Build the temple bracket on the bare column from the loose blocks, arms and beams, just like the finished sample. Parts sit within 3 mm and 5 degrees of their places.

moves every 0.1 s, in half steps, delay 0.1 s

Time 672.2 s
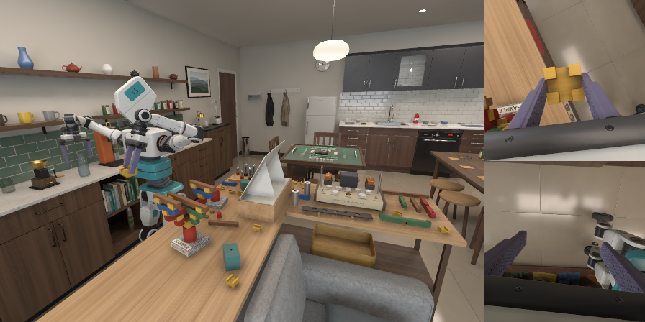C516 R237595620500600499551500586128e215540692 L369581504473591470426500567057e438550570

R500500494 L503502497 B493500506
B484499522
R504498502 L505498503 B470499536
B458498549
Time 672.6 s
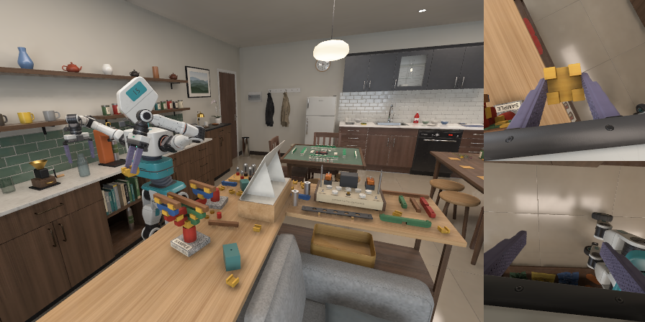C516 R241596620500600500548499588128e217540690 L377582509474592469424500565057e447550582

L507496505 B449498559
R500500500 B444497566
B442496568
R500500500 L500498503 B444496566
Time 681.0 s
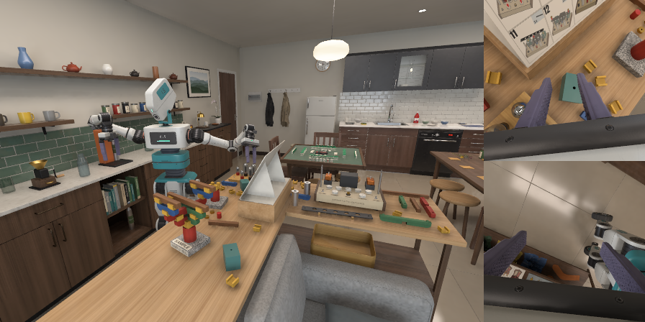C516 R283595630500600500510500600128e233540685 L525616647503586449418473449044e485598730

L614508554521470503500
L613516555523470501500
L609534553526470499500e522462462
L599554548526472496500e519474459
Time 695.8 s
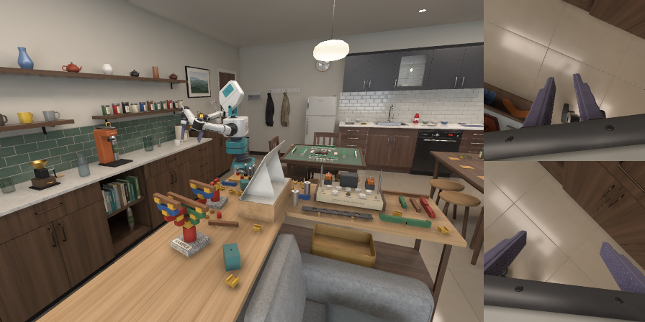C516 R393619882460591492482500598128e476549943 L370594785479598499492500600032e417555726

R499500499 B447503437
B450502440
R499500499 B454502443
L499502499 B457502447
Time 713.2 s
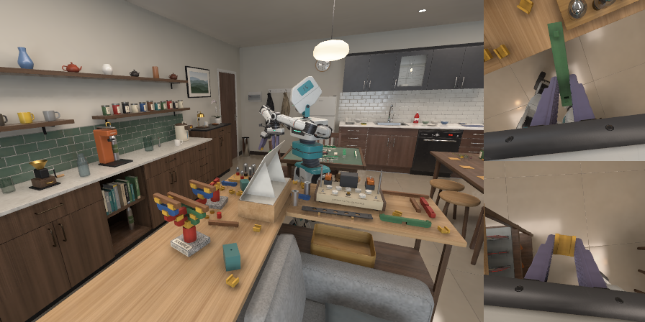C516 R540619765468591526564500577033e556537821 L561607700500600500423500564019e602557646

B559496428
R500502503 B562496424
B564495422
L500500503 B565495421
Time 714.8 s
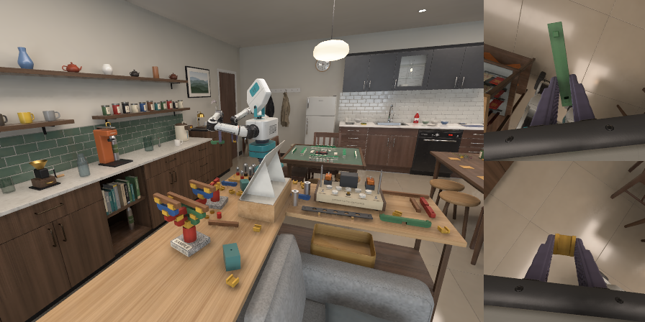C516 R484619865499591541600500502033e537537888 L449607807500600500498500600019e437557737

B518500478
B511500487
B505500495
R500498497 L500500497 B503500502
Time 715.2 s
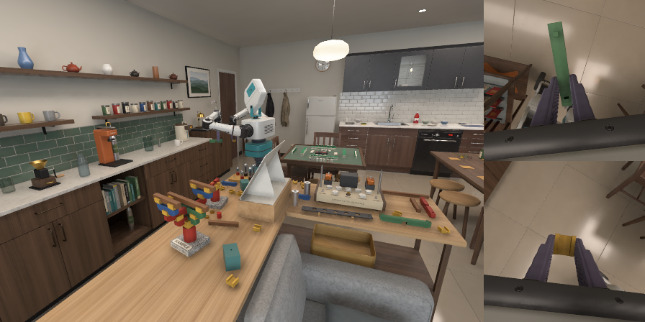C516 R484619873502591541600500496033e538537892 L445607817500600500504500600019e430557745

B507500509
B512500516
B518500521
R497502500 B524501527
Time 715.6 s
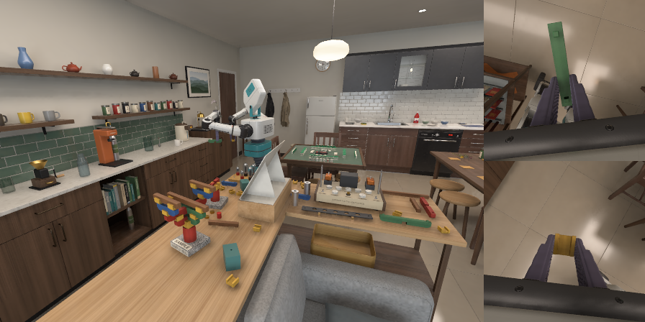C516 R479619872500591541600500499033e533537893 L442607815499600500501500600019e429557743

B529501533
L499500499 B533501539
L499500499 B537501544
B541502549
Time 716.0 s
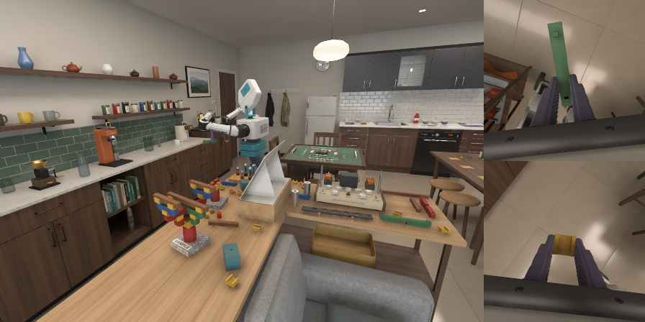C516 R456619871496591541599500511033e503537898 L427607810499600500489500599019e421557736

R497500500 B545503554
B549503559
B553503563
B556503567
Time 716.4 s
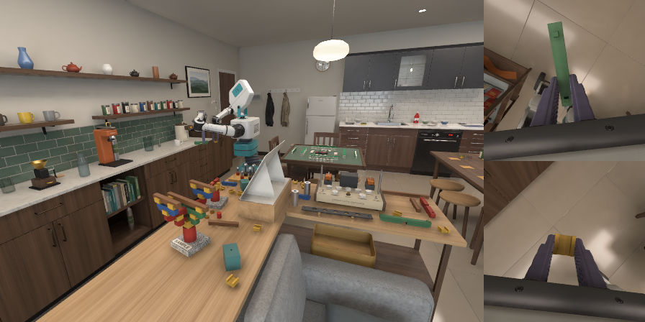C516 R424619863489591539596500528033e463537898 L405607798499600500472500596019e412557724

L499500499 B558504570
B561504573
B563504576
B565505579
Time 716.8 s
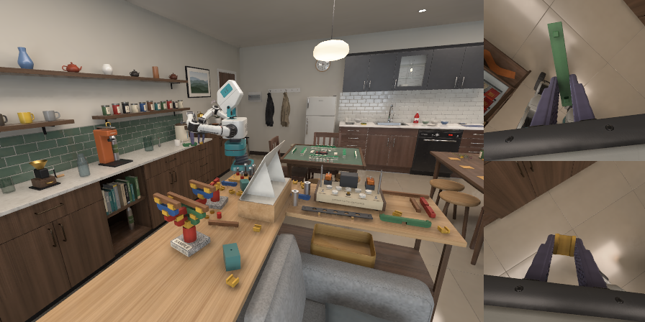C516 R385619846480591536588500548033e415537889 L382607779499600500451500587019e405557707

B567505580
R500500497 B568505581
B569505582
L501500499 B569506583
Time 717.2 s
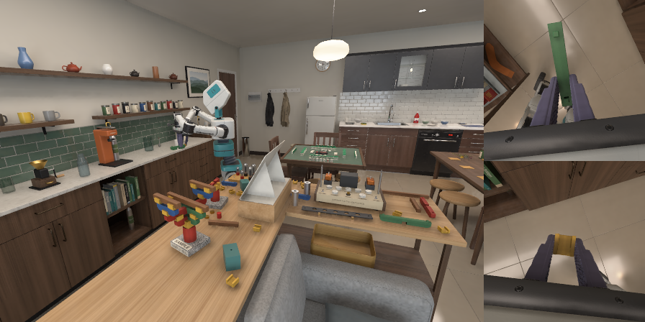C516 R347619817472591530573500569033e365537865 L361607751499600500431500572019e401558687

B568506583
B568505582
B567505581
B566505579
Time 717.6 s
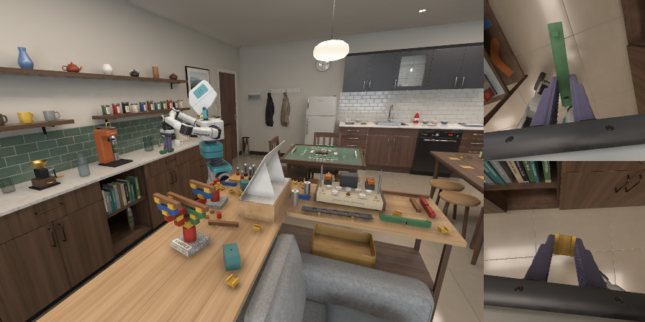C516 R320619783466591523555500583033e332537839 L349607721499600500416500555019e402558671

B564504577
B562504575
B560504572
B558504569
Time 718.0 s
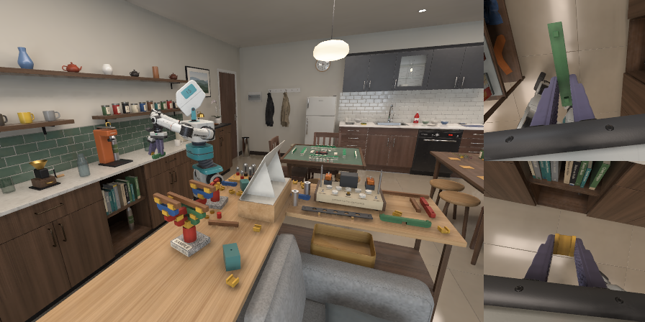C516 R299619737461591513531500595033e293537789 L343607685500600500405500531019e409558649

B554503565
B551503561
B547502556
B543502552
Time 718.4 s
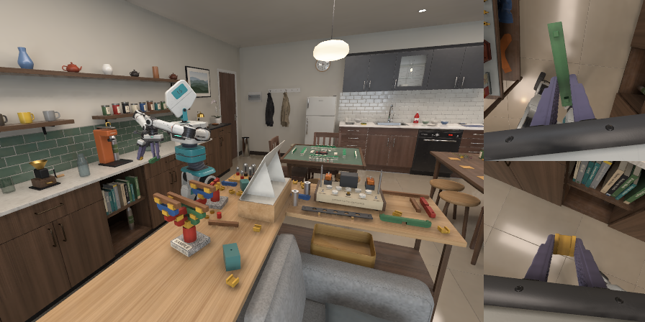C516 R293619703460591506514500599033e279537759 L345607660500600500401500513019e415558638

L499500501 B539502547
B535501542
B530501536
R500498503 B525501530
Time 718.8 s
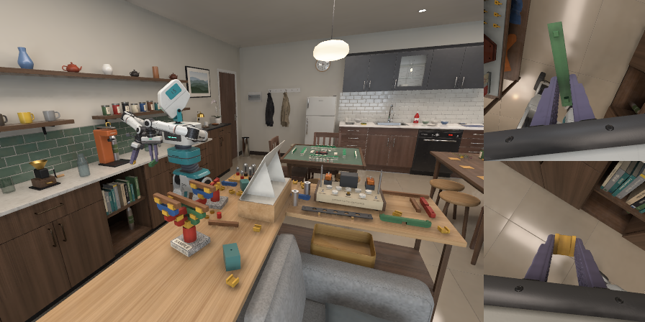C516 R292619672459591499497500600033e269537722 L350608638500600500400500497019e424558627

R500498503 B520500524
B516500519
B511500513
R499500501 L499498501 B505500506
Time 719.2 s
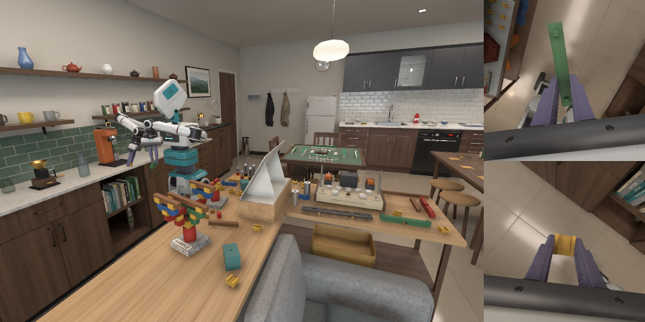C516 R293619659459591496490500600033e267537710 L354608629500600500401500490019e427558624

B502500504
B503500509
B507500519
B511500529
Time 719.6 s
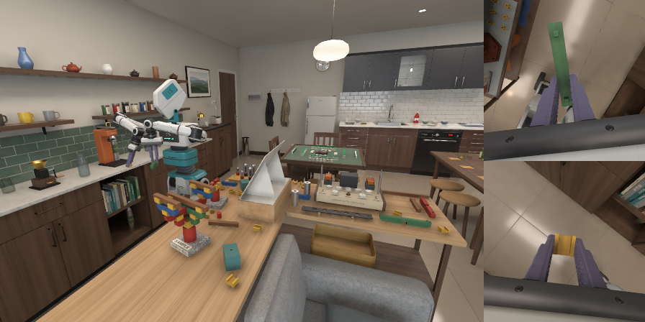C516 R294619656459591495488500599033e266537705 L356607628500600499401500487019e430557624

B515500537
R501500499 L501500499 B518501545
L503500500 B521501553
B524501560
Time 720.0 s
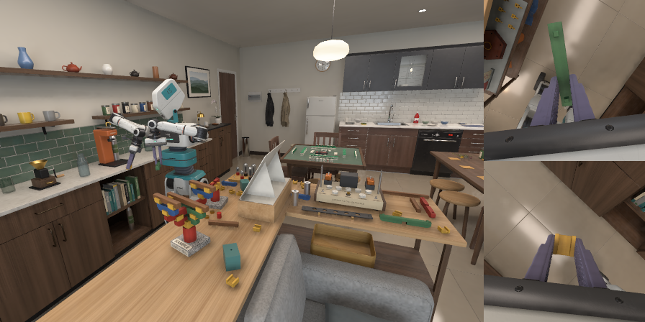C516 R302619640460591490475500597033e269537683 L367607619500600499403500475019e442557626

R501500499 B526502566
R501500499 B527502570
B528502574
B529502577
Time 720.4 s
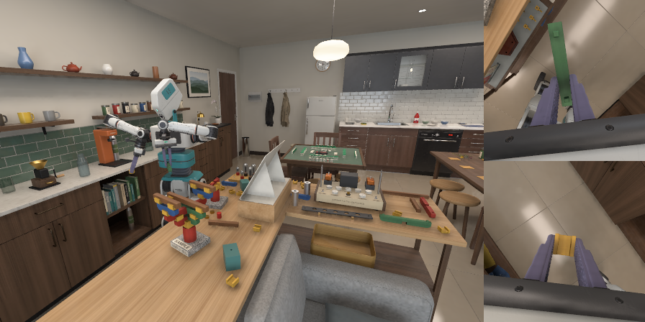C516 R320619616463591482456500590033e280537650 L388607609500600499411500455019e461558631

B530502578
B530502578
B530502578
R501500501 B530502576
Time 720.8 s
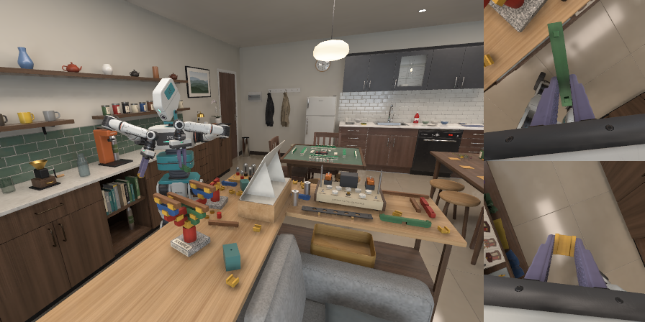C516 R347619593469591474435500576033e299537617 L414607604500600499424500435019e479558643

B528502573
B526502569
B524502563
B522501557
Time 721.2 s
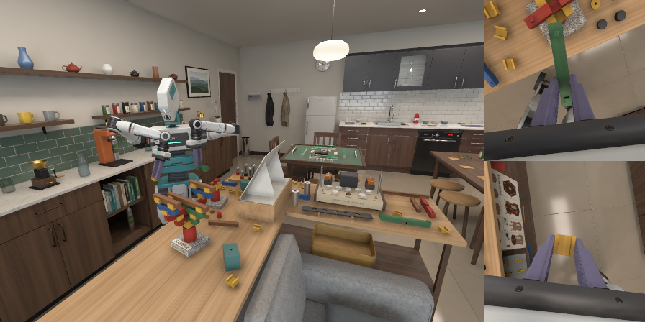C516 R376619579475591467420500560033e323537592 L439607604500600499440500420019e493558656

B520501550
R497500500 B517501542
B513500534
B509500526
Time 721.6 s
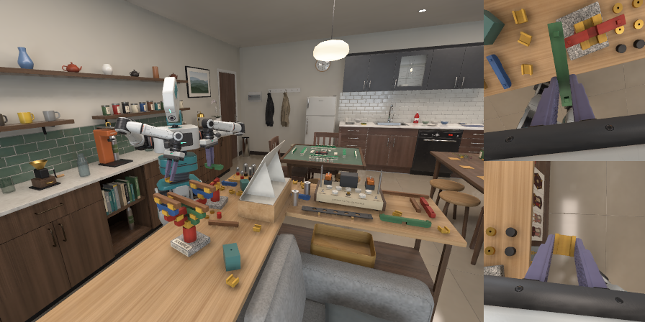C516 R396619573480591464412500547033e340537579 L455607607500600500453500412019e500558666

L497498500 B506500516
R497498500 L499500499 B503500506
L499500499
hold
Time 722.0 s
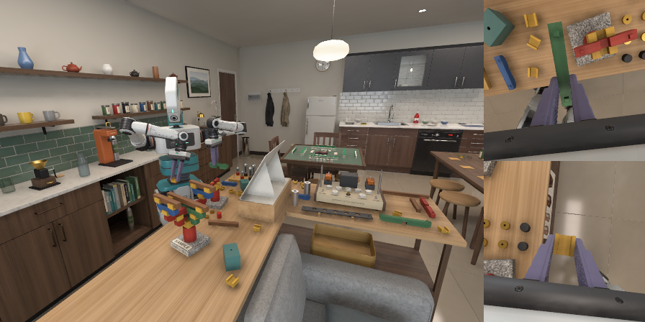C516 R401619572482591463410500544033e344537577 L459607608500600500457500410019e501558668

hold
hold
hold
hold
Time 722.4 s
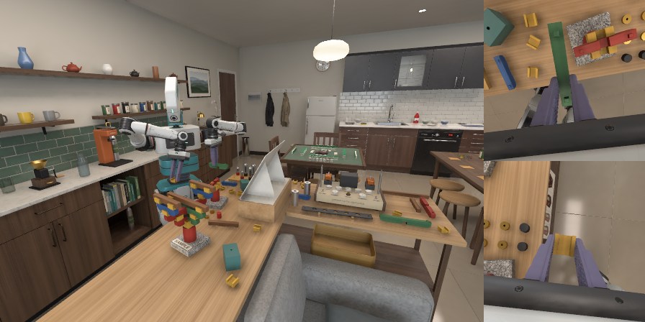C516 R401619572482591463410500544033e344537577 L458607608500600500456500410019e501557668

hold
B507500509
B519500524
B528501534
B526501531
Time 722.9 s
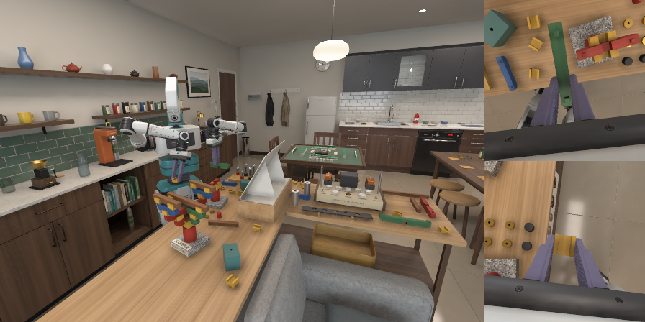C516 R406618571484591462409501541033e349537573 L462607609501600499459500409019e503557669

B514500517
hold
hold
hold
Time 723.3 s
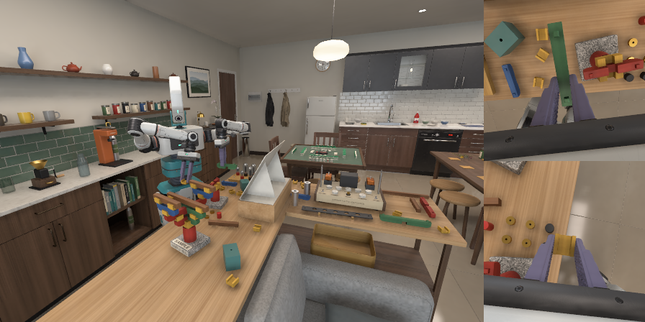C516 R417619566485591462406500535033e359537565 L471607607500600500465500406019e508557670

hold
hold
hold
R483508502 L489500488
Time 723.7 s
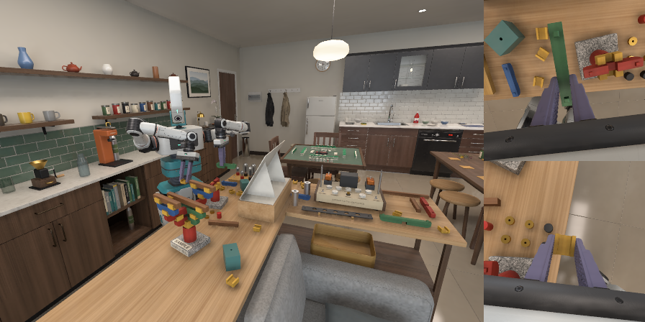C516 R417619566485591462406500535033e359537565 L471607607500600500465500406019e508557670

R466520504 L479502473500498500500
R445530504 L466502458500496500500
R427538506 L455504446500496500500
R427538506 L450508437500496500500
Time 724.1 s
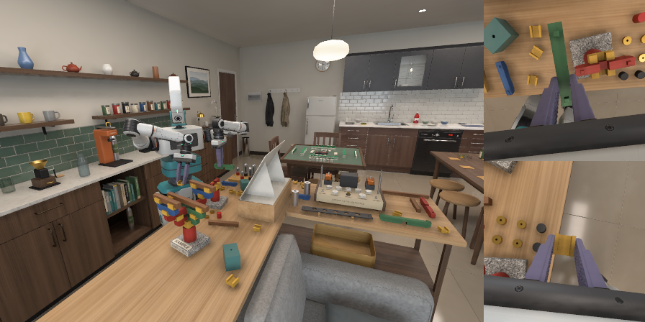C516 R407624567486591461406500535033e351539562 L465608600500600500467500406019e503557661

R437534505 L447514432497494500500
R453526504 L453524440497494500500
R469516504 L462532454
R484508503 L479536473497498500500
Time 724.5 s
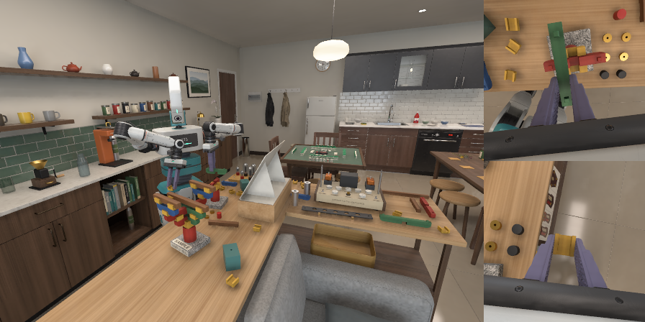C516 R395631568486591462406500535033e343542560 L454612587500600500470500405019e493558648

L494534490
L500522497
L500510500
hold
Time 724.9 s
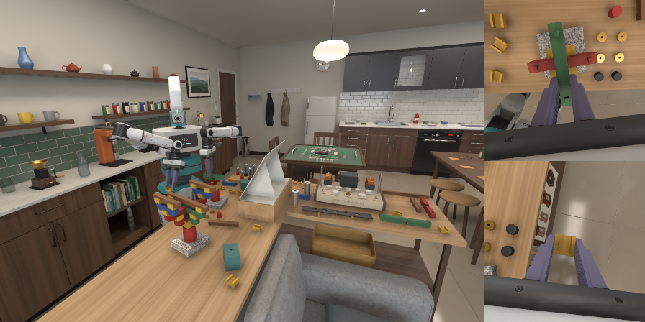C516 R394631568485591462406500535033e342542560 L452618584500600499471499404019e493560647

L500502500
hold
hold
L500508500
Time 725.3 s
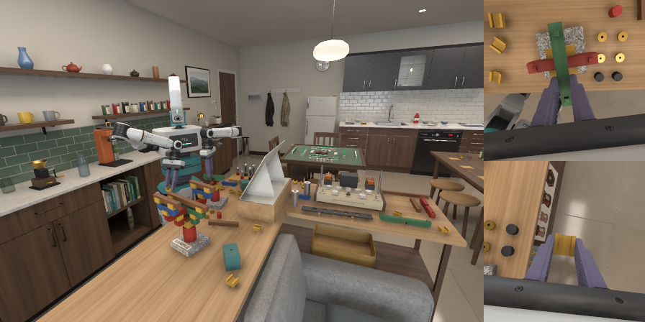C516 R394631568485591462406500535033e342542560 L452619584500600499471499404019e493560647

L499516501501498501500
L499516501
L500514500
L501516501
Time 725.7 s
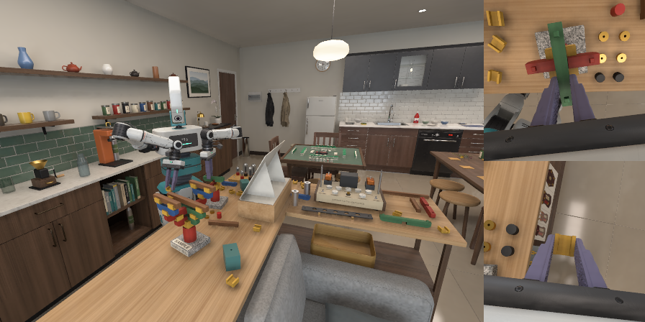C516 R394631568485591462406500535033e342542560 L452621584500600500472500404019e493562647

L501518501
L501518499
L499516499
hold
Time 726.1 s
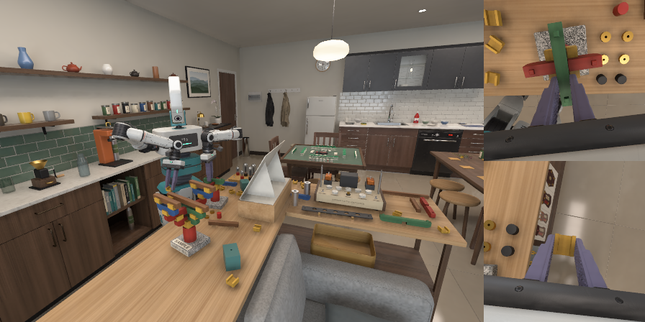C516 R394631568486591462406500535033e342542560 L452625584500600500472500404019e494564647

L500502500
hold
hold
L500506500
L500510500
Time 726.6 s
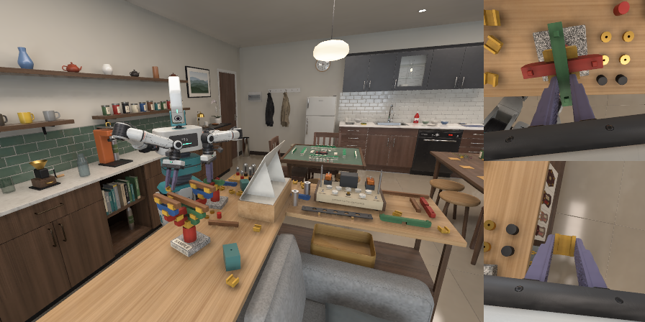C516 R394631568486591462406500535033e342542560 L452626584500600500472500404019e494565647

L500512500
L500510500
hold
hold
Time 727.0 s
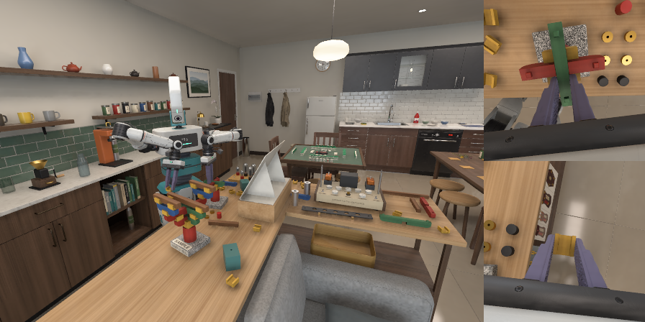C516 R394631568486591462406500535033e342542560 L452629584500600500472500404019e494566647

hold
L500500500500500500513
hold
hold
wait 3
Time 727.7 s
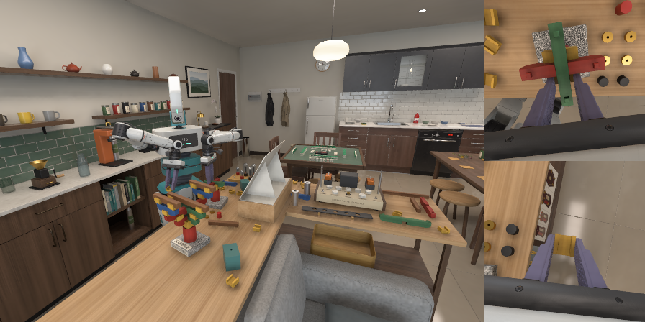C516 R394631568486591462406500535033e342542560 L452629584500600500472500404032e494566647

L500498500
L500486500
L500468500500500500526
L500446506
L500430516500502500500
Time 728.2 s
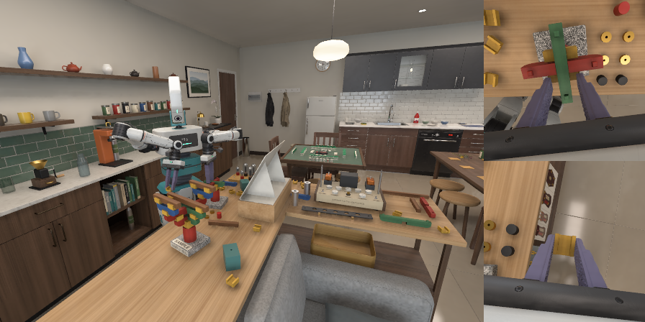C516 R394631568485591462406500535033e342542560 L452624585500600500472500404058e494562647

L507440553500504500500
L514462589501506499500
L544482595500506500500
L574494581501506501500
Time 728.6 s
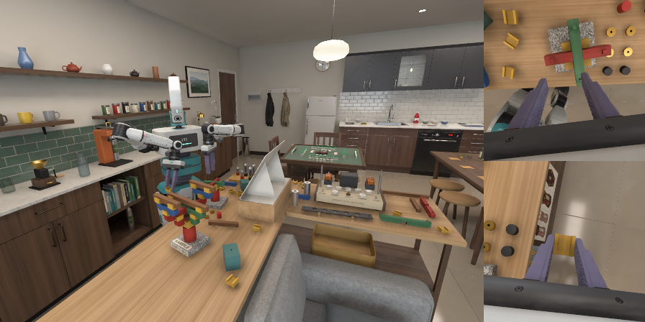C516 R394631568486591462406500535033e342542560 L455612598501600499468499405058e502558660

L597502558504506502500
L610506539503508500500
L613518525501508499500
L608534519501508499500
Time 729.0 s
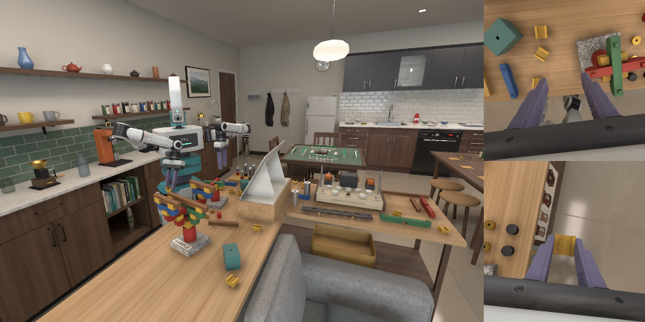C516 R394631568486591462406500535033e342542560 L477613610500600499463499407058e511562677

L590564514501506499500
L567590510501506499500
L542598505500506500500e508538525
L521596503499506499500e505534514
